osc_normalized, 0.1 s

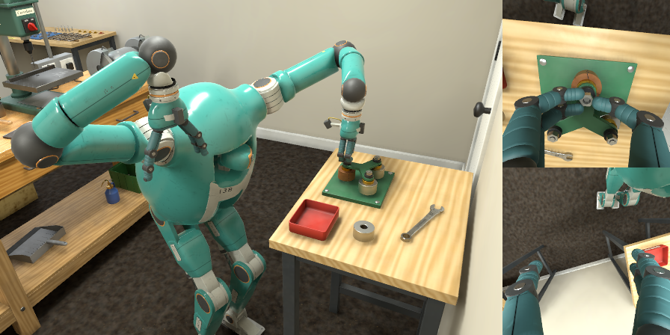R 280 -300 1161, 0 0 -100, 0 100 0, 126, tips 0 -75 146, 12 74 147, -12 74 147. L 378 286 940, -1 0 -100, -28 96 1, 10, tips 0 16 129, 12 -10 131, -12 -10 131. Base. Camera 957 -749 1591, -61 62 -50, 73 68 -5

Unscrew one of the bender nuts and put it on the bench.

[0.000, 0.000, 0.000, 0.000, 0.000, 0.000, -1.00, 0.000, 0.000, 0.000, 0.000, 0.000, 0.000, 0.000, 0.000, 0.000, 0.000, 0.000, 0.000, 0.001, -0.002, -0.034, 1.00, 0.000, 0.007, 0.007, 0.000, 0.000, 0.000, 0.000, -0.010, 0.002, 0.000, 0.000, 0.000]
